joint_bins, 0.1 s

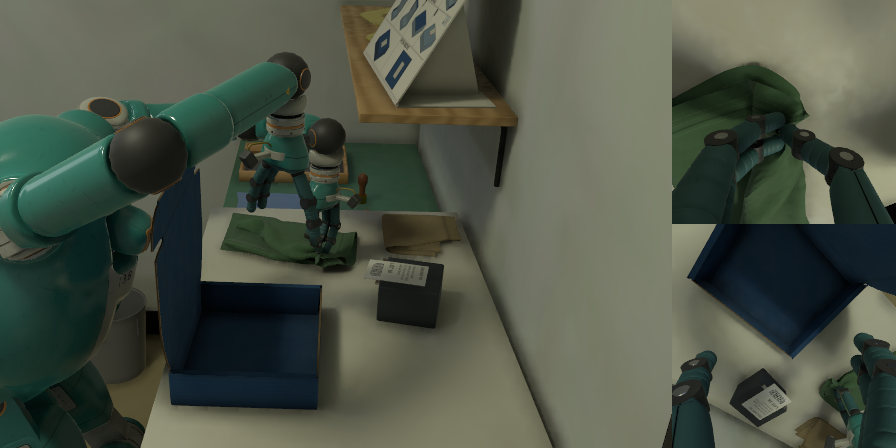R joints 134 65 -88 99 121 -95 -70, 445 -144 237, 0 0 -100, -67 75 0, 126, tips 0 -75 146, 12 74 147, -12 74 147. L joints 92 49 -58 92 -91 98 -62, 512 116 50, -3 -5 -100, -55 -83 6, 0, tips 0 5 145, 12 -7 147, -12 -7 144. Torso joints 446. Base. Camera 474 -1273 765, 4 90 -43, 100 -3 4

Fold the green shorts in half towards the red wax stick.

128 128 128 128 128 128 128 255 128 128 128 128 128 128 128 128 128 127 130 130 129 129 126 129 0 128 128 128 128 128 128 128 128 128 128 128 128 128
